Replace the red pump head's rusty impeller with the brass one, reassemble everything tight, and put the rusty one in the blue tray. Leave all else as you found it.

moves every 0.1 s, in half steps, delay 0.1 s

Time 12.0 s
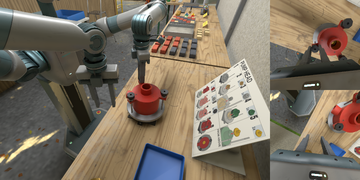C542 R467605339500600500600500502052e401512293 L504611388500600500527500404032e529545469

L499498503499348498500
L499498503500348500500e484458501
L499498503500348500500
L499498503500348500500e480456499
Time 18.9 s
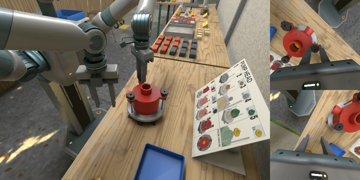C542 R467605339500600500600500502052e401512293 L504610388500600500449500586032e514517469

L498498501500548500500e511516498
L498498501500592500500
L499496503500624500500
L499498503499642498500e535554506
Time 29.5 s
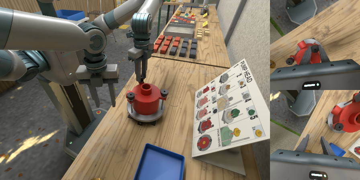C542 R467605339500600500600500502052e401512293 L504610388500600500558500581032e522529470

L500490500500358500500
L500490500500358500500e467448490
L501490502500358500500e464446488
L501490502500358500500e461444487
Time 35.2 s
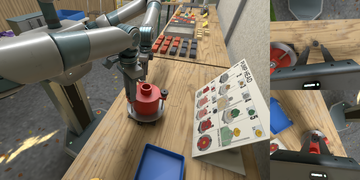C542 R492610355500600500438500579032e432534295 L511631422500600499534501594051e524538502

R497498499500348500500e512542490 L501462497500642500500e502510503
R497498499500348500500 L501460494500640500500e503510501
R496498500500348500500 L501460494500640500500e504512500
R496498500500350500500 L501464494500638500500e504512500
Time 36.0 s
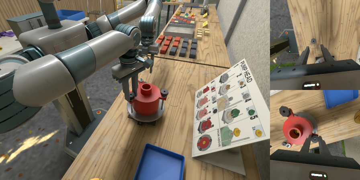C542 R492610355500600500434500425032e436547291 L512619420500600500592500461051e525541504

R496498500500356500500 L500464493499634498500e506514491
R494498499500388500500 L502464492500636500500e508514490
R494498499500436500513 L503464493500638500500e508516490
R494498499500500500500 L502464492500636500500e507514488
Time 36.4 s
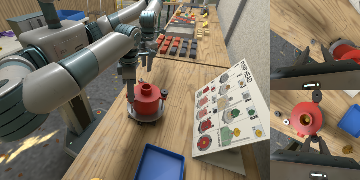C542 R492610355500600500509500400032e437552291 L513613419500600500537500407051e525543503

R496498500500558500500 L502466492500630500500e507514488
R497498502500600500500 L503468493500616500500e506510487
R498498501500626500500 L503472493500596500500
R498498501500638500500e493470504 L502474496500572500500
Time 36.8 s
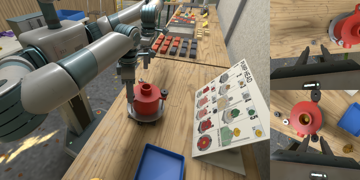C542 R492610355500600500491500400045e437551291 L514608418500600500462500408051e526545502

R497500499500644500500 L500478496500548500500
R497498499500646500500 L500482496499528498500
R497498499500644500500e493468507 L499488498
R498498501500646500500
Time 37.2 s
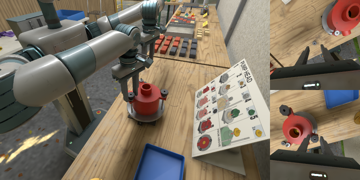C542 R492610355500600500421500439045e435546292 L514604417500600500433500426051e527545501

R498498501500648500500
R498498501500650500500e490462511
R497498499500652500500
R497498499499652498500
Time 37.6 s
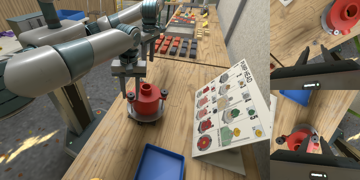C542 R492611355499600500402499520045e434540293 L515603417500600500431500427051e527545501

R496498500499652498500e490460514 L497498499
R497498499499652498500
R498498501500652500500e490456518
R498498501502652499500
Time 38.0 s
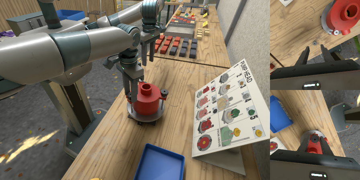C542 R492610355500600500454500589045e432533296 L515603417500600500432500427051e527545501

R498498501500652500500
R497498499500652500500e491452527
R497498499500652500500
R497498499499652498500
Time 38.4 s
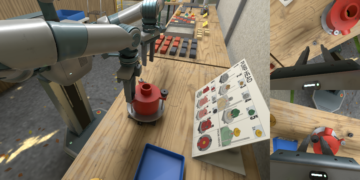C542 R492611355500600500540500592045e430525299 L515603417500600500432500427051e527545501

R497498499499652498500
R498498501500630500500
R498498501500584500500
R497498499500538500460
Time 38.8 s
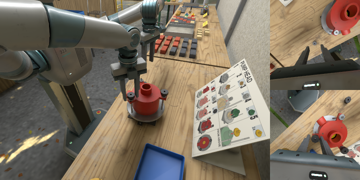C542 R492611355500600500596500529045e428516305 L515603417500600500432500427051e527545501

R497498499500510500460
R496498498500502500467
hold
hold
hold
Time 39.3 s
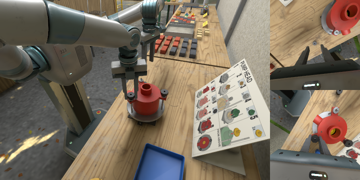C542 R492610355500600500599500512033e428515306 L515603417500600500432500427051e527545501

R497498499500450500500e506518491
R497498499500400500500
R497498499500362500500
R497498499500352500500
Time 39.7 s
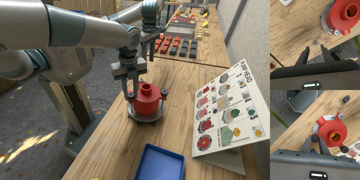C542 R492610355500600500590500544033e428517304 L515603417500600500432500427051e527545501

R496498498500350500500e515554469
R496498498500348500500
R496498498500348500500
R496498498500348500500e514550477
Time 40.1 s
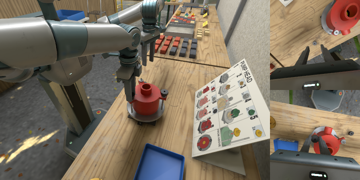C542 R492610355500600500523500597033e430526299 L515603417500600500432500427051e527545501

R497498499500348500500
R496498500500348500500
R496498500500348500500e511544484
R494498499500348500500
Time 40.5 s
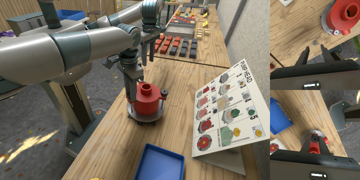C542 R492610355500600500439500579033e432534295 L515603417500600500432500427051e527545501

R494498499500348500500
R494498499500348500500e511542488
R494498499500350500500
R496498500500352500500
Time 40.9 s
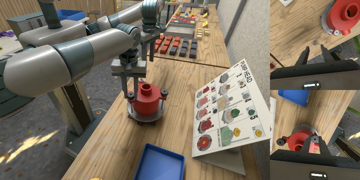C542 R492610355500600500400500503033e434541293 L515603417500600500432500427051e527545501

R496498500500354500500e513538494
R496498500500354500500
R494498499500354500500e508532495
R494498499500356500500
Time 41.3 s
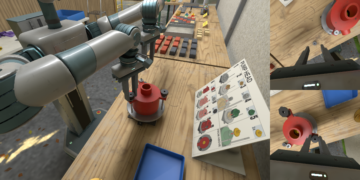C542 R492610355500600500432500426033e436547292 L515603417500600500432500427051e527545501

R494498499500388500500
R494498499500436500513
R494498499500500500500
R496498500500554500500
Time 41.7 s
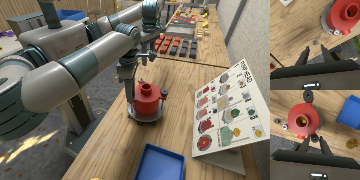C542 R492610355500600500484500401046e437551291 L515603417500600500432500427051e527545501

R498498501500598500500e495478503
R499498503500624500500
R498498501500638500500e492466505
R498498501502644499500
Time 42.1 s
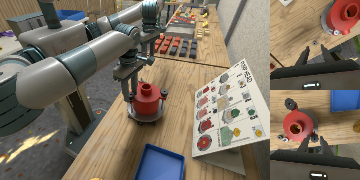C542 R492610355500600500435500424046e436548291 L515603417500600500432500427051e527545501

R497498499502646499500
R497498499500648500500e491466508
R497498499500650500500
R498498501500652500500
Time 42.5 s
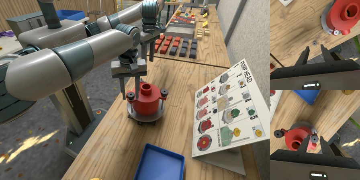C542 R492610355500600500400500500046e434543292 L515603417500600500432500427051e527545501

R498498501500652500500e492462513
R498498501500652500500
R498498501499652498500
R497498499499652498500e490456518
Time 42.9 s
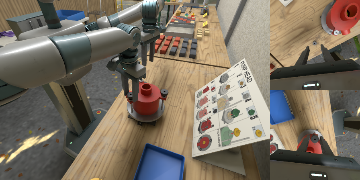C542 R492610355500600500437500577046e433536294 L515603417500600500432500427051e527545501

R497498499500652500500
R497498499500652500500
R497498499500652500500e490454525
R498498501500652500500
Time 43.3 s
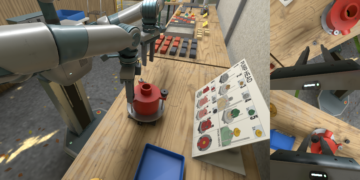C542 R492610355500600500520500598046e431528297 L515603417500600500432500427051e527545501

R498496501499652498500
R497498499499652498500
R497498499500652500500e492446539
R497498499500652500500
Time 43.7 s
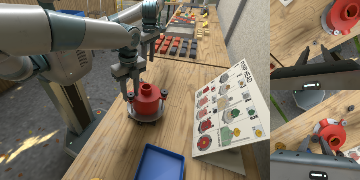C542 R492610355500600500589500546046e429520302 L515603417500600500432500427051e527545501

R497498499500626500500
R497498499500578500500
R497498499500534500460
R497498499500510500460
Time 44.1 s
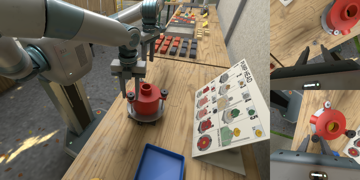C542 R492610355500600500598500482046e427511309 L515603417500600500432500427051e527545501

R497498499500502500460
hold
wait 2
R496498500500450500500
R496498500500400500500
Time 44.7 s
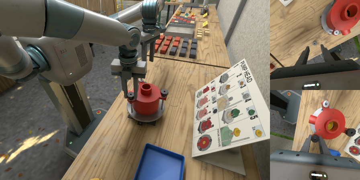C542 R492610355500600500598500479033e427511309 L515603417500600500432500427051e527545501

R496498500500362500500
R496498500500350500500e515558461
R496498500500348500500
R496498500500346500500
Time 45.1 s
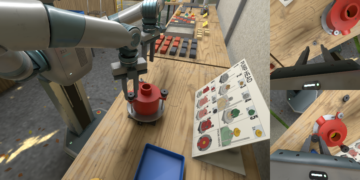C542 R492610355500600500590500543033e428518303 L515603417500600500432500427051e527545501

R496498500500346500500
R496498500500346500500e513554472
R494498499500346500500
R494498499500346500500
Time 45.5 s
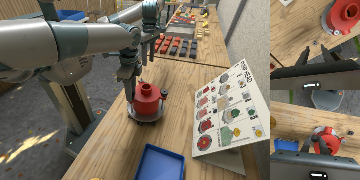C542 R492610355500600500523500597033e431527298 L515603417500600500432500427051e527545501

R494498499500346500500e513548480
R494498499500346500500
R494498499500346500500
R494498499500346500500e512544485
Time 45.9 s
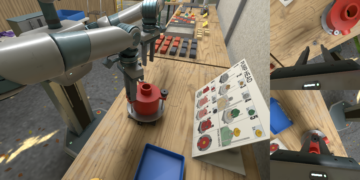C542 R492610355500600500439500579033e432535295 L515603417500600500432500427051e527545501

R494498499500346500500
R494498499500346500500
R496498498500348500500e511542491
R496498498500350500500
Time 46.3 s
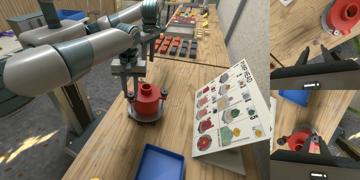C542 R492610355500600500400500503033e434542293 L515603417500600500432500427051e527545501

R496498498500352500500
R496498498500354500500e511536495
R496498498500356500500
R496498498500358500500
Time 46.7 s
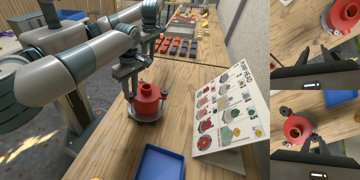C542 R492610355500600500433500425033e436548291 L515603417500600500432500427051e527545501

R496498498500388500500
R496498498500436500513
R497498499500498500500e501496502
R497498499500552500500
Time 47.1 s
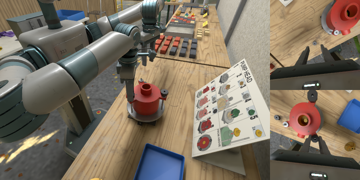C542 R492610355500600500495500400035e437553291 L515603417500600500432500427051e527545501

R498498501500596500500
R498498501500622500500
R498498501500638500500e494470506
R497498499500642500500
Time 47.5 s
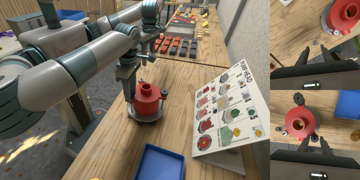C542 R492610355500600500454500411046e436550291 L514603417500600500432500427051e527545501

R497498499500646500500
R496498500500648500500e491466508
R498498501500650500500
R498498501500652500500
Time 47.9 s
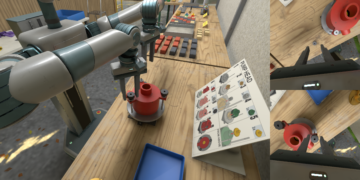C542 R492610355500600500403500476046e435544292 L515603417500600500432500427051e527545501

R498498501500652500500e492462513
R497498499499652498500
R497498499500652500500
R497498499500652500500e491460515
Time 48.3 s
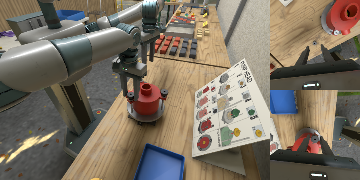C542 R492610355500600500420500560046e433537294 L515603417500600500432500427051e527545501

R497498499500652500500
R497498499500652500500
R498498501499652498500e491454523
R498498501499652498500
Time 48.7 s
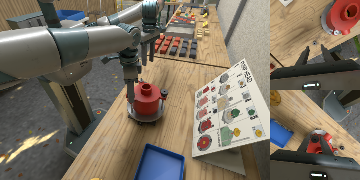C542 R492610355499600500496500600046e431530297 L515603417500600500432500427051e527545501

R498498501499652498500
R497498499500652500500e492450532
R497498499500652500500
R497498499500652500500
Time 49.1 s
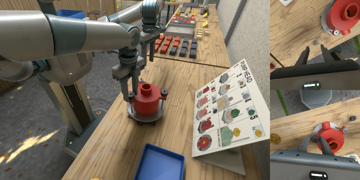C542 R492610355500600500575500566046e429521301 L515603417500600500432500427051e527545501

R497498499500626500500
R497498499500578500500
R497498499500534500460
R498498501500510500460
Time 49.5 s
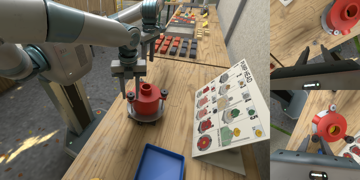C542 R492610355500600500600500497046e427514307 L515603417500600500432500427051e527545501

R497498499500502500466
hold
hold
hold
R496498500500454500500
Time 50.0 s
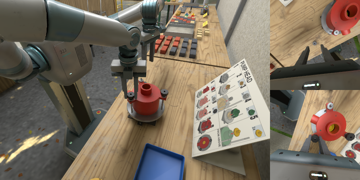C542 R492610355500600500600500492033e427513307 L515603417500600500432500427051e527545501

R496498500500408500500e508536476
R496498500500372500500
R496498500500360500500
R496498500500358500500
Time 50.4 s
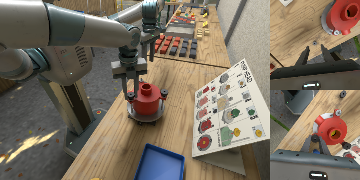C542 R492610355500600500595500532033e428517304 L515604417500600500432500427051e527545501

R496498500500358500500e514552470
R496498500500356500500
R496498500500356500500
R494498499500356500500e512546478
